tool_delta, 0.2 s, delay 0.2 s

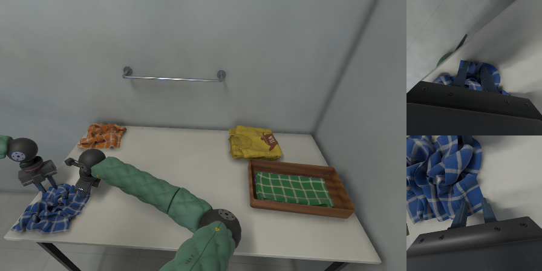R -477 728 504, -44 90 1, 5 1 100, 31. L -629 731 513, 8 99 -10, 81 0 59, 29. Base. Camera 745, 1 64 77, 100 -2 0

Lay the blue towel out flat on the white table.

R499497502499500500489 L500502502500500500491 B500500500
